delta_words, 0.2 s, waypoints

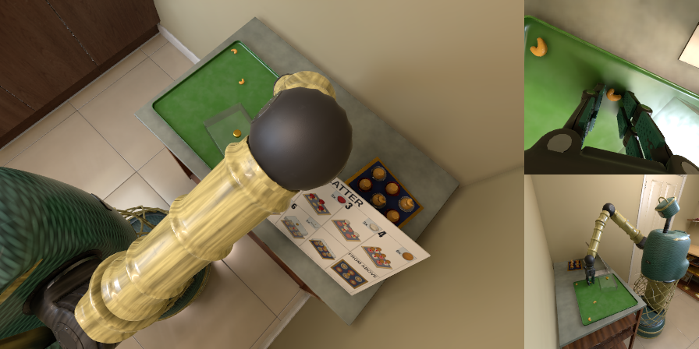R 101 907 437, 1 100 1, -62 1 -78, 32. Base. Camera 930, 4 96 28, 100 -4 0

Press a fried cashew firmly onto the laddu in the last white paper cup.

R right 0 close 16 B500500500
